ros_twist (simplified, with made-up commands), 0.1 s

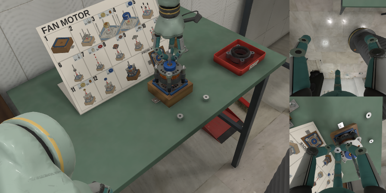R 586 -315 126, 0 0 -100, -11 99 0, 14, tips 0 -16 145, 13 8 145, -11 7 145. L 540 290 231, 0 0 -100, 0 -100 0, 142, tips 0 82 147, 71 -41 147, -71 -41 147. Base. Camera 377 362 676, 29 -63 -72, -93 -35 -7

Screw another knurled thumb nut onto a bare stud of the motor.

right_twist: {linear: {x: 0.008, y: 0.005, z: 0.000}, angular: {x: 0.01, y: 0.00, z: -0.44}}
right_gripper: {position: 0.000}
right_thumb: {thumb_x: 0.000, thumb_y: 0.000, thumb_z: 0.000}
right_index: {index_x: 0.000, index_y: 0.000, index_z: 0.000}
right_middle: {middle_x: 0.000, middle_y: 0.000, middle_z: 0.000}
left_twist: {linear: {x: 0.000, y: 0.000, z: 0.000}, angular: {x: 0.00, y: 0.00, z: 0.00}}
left_gripper: {position: 0.142}
left_thumb: {thumb_x: 0.000, thumb_y: 0.000, thumb_z: 0.000}
left_index: {index_x: 0.000, index_y: 0.000, index_z: 0.000}
left_middle: {middle_x: 0.000, middle_y: 0.000, middle_z: 0.000}
cmd_vel: {linear: {x: 0.000, y: 0.000}, angular: {z: 0.00}}
